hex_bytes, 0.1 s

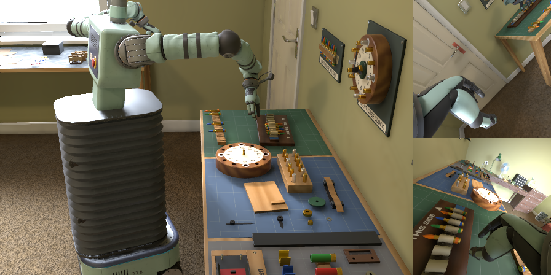R 195 691 1678, 29 95 -13, -44 1 -90, 14, tips 12 21 105, 13 58 106, 5 37 62. L -262 551 2265, 0 100 1, -100 0 -3, 26, tips 13 -12 104, 13 -66 105, 5 -36 62. Base. Camera 753, 0 42 91, 100 1 0

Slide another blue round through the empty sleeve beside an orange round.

7CA8497E87777F29A7D43800800800800800800800800800800800800800800800AB2800800800800800800800800800800800800
